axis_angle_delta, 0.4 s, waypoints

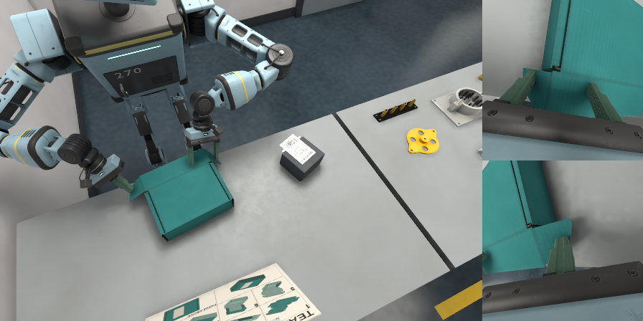R 484 -174 67, 44 40 -81, 6 -91 -41, 0. L 476 101 74, 49 -23 -84, 6 -95 29, 85. Base. Camera 974 38 906, -46 19 -87, 38 92 0

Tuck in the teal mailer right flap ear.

right position: 0.3 1.7 -2.4; rotation: -0.01 0.17 0.99 2.4; gripper: 0.0
left position: -0.1 -0.1 -1.2; rotation: -0.98 -0.07 0.16 14.6; gripper: 8.5
